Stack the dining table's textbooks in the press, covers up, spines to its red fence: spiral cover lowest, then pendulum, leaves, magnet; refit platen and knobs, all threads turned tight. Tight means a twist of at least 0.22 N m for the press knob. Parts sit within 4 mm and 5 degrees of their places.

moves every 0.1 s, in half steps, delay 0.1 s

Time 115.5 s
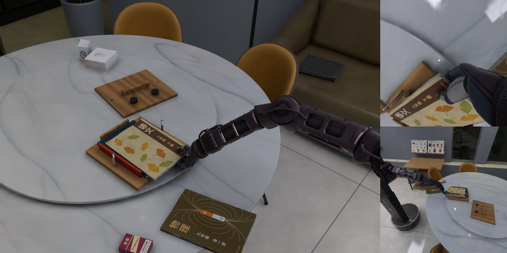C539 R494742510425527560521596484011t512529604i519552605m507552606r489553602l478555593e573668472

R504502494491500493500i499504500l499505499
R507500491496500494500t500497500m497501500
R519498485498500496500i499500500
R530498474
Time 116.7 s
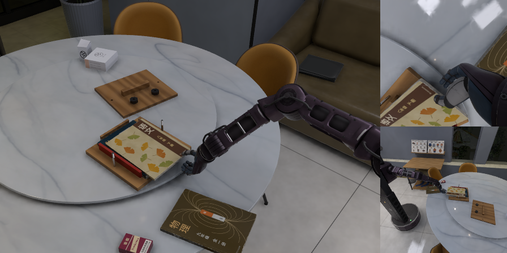C539 R499740499427534559527594479026t513520604i518558605m503558605r489560602l478561592e576661475

R457494515
R457498519
R463498517
R469498514
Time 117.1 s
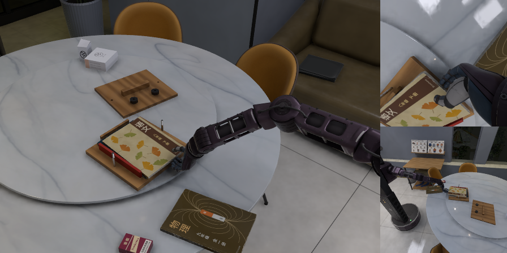C539 R489739503427535559527594478026t513520604i518559605m503559605r489560602l478561592e571670470

R479498510
R488498505
R498494500
R506490494
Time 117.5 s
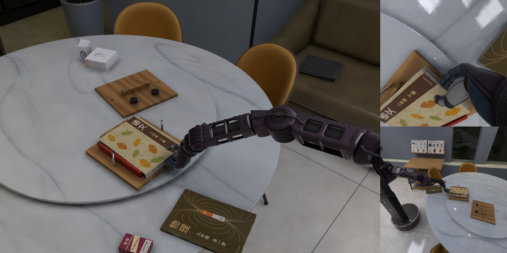C539 R487739504427535558528594478027t513520604i518560605m503559605r489560602l478561592e569674467

R521476482i499498500
R538462471502500504500
R548444464502500506500
R550434464504500506500
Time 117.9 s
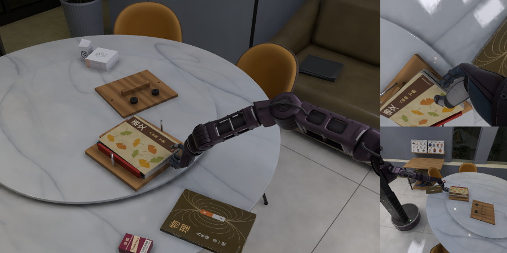C539 R491733500426533559526594480026t513520604i517558605m503559605r489560602l478561592e572666472

R538442473
R525460482502500502500i501500500
R513480489
R506492494
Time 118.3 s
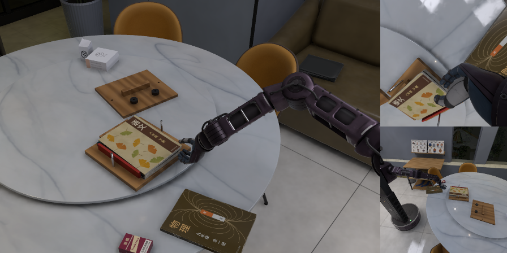C539 R498723496425530560523596482026t513520604i518558605m503559605r489560602l478561592e579653477

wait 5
R502500500
hold
hold
hold
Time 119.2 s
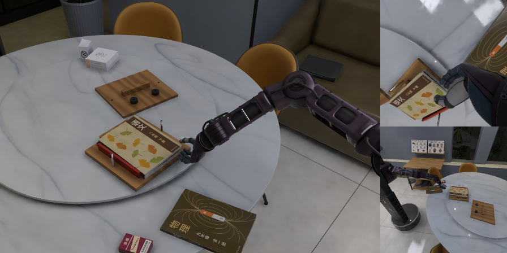C539 R498723496425530560523595482026t513520604i518558605m503559605r489560602l478561592e579652478

Rt504502501i500504501m500501500
Rt523512499i501520500m500511503r500504501l499500500
Rt539529488i502541492m500535502r499521501l497507500
Rt539544474i503548482m500550494r498537497l493523494
Rt518550464i503540478m500554479r497547486l491531488
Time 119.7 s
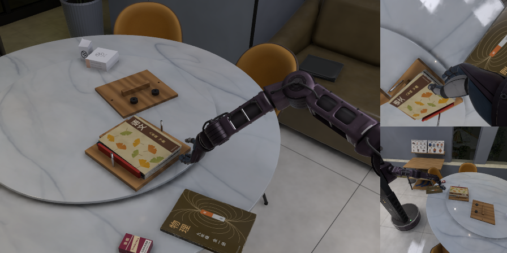C539 R498723496425530560523595482037t552545594i520597599m503592608r488581604l474570591e579652478

Rt495542467i502521484r497539480l493529484
Rt488525481i501510491m501517486r498523484l496518488
Rt495508494i501503497m501504496l499508494
Rt496498505i501495505m500481513r500494505l500501499
